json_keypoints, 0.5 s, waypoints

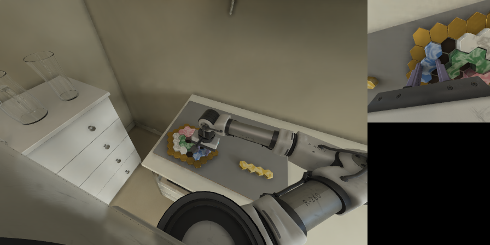R 578 76 39, -1 0 -100, 5 100 0, 34. Base. Camera 242 31 624, 61 26 -75, 40 -92 0
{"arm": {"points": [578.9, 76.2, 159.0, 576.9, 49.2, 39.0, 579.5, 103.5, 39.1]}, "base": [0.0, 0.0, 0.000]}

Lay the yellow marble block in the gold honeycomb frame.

{"arm": {"points": [578.6, 76.0, 163.5, 576.4, 41.7, 43.4, 580.0, 110.9, 43.6]}, "base": [0.3, 0.2, 0.000]}
